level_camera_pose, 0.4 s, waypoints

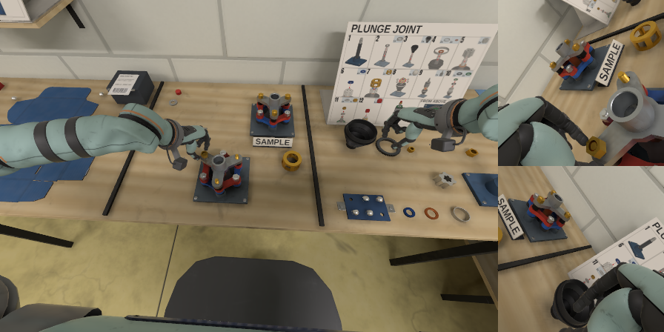R 337 378 301, 0 100 0, -29 0 96, 12, tips 12 22 105, 13 57 105, 6 36 62. L -134 444 313, 0 100 0, -55 0 -84, 13, tips 13 -21 105, 13 -57 105, 5 -36 62. Base. Camera 541, -1 86 52, 100 1 0
R584595325500600500471500596012t500500500i500500500m500500500 L467611328500600500445500416013t500500500i500500500m500500500 B500500500

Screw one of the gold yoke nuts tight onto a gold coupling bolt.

R584594325500600500471500596012 L469611324500600500445500416013
